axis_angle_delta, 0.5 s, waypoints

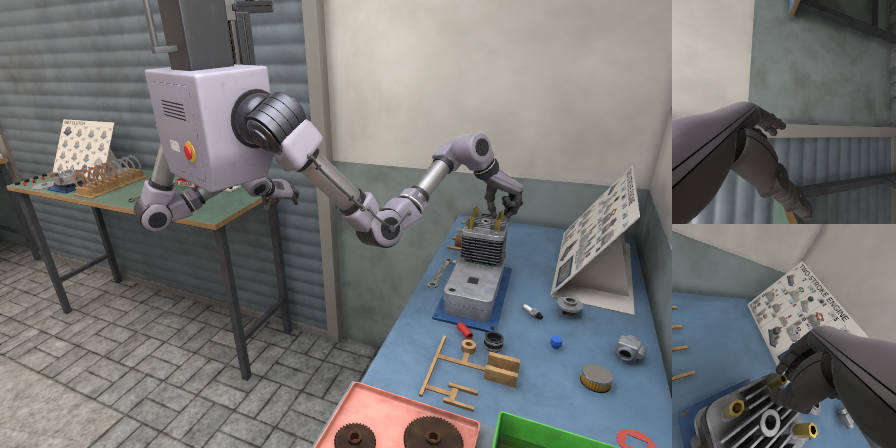R 594 -445 206, 1 0 -100, 83 -56 0, 20, tips 15 29 125, 22 64 126, 5 64 126, -11 40 66, -27 38 60. L 344 282 110, 24 63 -74, -96 26 -8, 96, tips 15 12 123, 26 -105 124, 5 -106 125, -16 -106 122, -40 -102 103. Base. Camera -464 -997 707, 58 70 -42, 75 -66 -6

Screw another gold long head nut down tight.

right position: -0.4 0.9 3.5; rotation: -0.01 -0.01 1.00 11.4; gripper: 2.1; thumb: 0.0 0.0 0.0; index: 0.0 0.1 0.0; middle: 0.0 0.0 0.0; ring: 0.0 0.0 0.0; little: 0.0 0.0 -0.1
left position: 0.0 0.0 0.0; rotation: -0.60 -0.16 0.78 0.5
base: 0.0 0.0 0.0
